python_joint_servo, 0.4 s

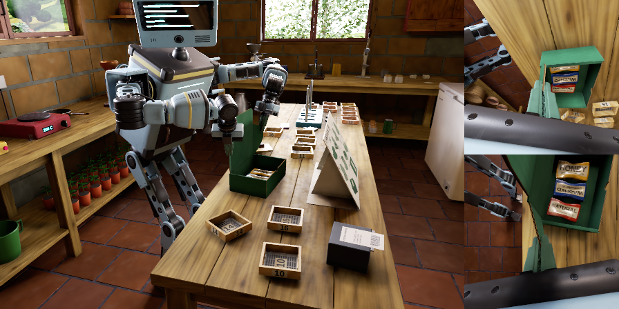R joints 114 44 -91 100 -70 79 -67, 473 -151 952, -20 33 -92, 85 52 0, 2. L joints 123 55 -102 118 107 -66 -44, 421 172 952, -9 -37 -92, 97 -23 0, 2. Torso joints 423. Base. Camera 1175 -1102 1406, -55 75 -37, 81 58 -2
right.servo_j([1.995, 0.762, -1.592, 1.751, -1.222, 1.380, -1.168])
right.gripper.move(0.002)
left.servo_j([2.155, 0.955, -1.789, 2.066, 1.873, -1.154, -0.773])
left.gripper.move(0.002)
torso.move(0.423)
base.move(0.000, 0.000, 0.000)

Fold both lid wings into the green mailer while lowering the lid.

right.servo_j([1.981, 0.589, -1.573, 1.543, -1.201, 1.560, -1.603])
right.gripper.move(0.000)
left.servo_j([2.119, 0.805, -1.754, 1.860, 1.977, -1.316, -1.250])
left.gripper.move(0.000)
